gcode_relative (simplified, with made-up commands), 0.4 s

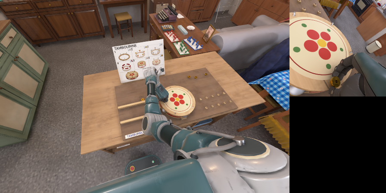R 489 -252 79, 0 0 -100, -84 -54 0, 21, tips 16 28 125, 24 63 125, 6 64 125, -10 43 56, -22 42 51. Base. Camera 121 -21 762, 52 -14 -84, -27 -96 0

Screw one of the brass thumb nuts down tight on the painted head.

G91 G1 X-0.8 Y2.2 Z-0.3 A0.4 B-0.2 C37.4 S30.4
M100 (thumb) -0.7 -3.2 0.1
M100 (index) -0.9 6.8 0.0
M100 (middle) 0.0 3.5 -0.3
M100 (ring) 0.1 -1.2 3.2
M100 (little) -0.4 -1.0 3.1
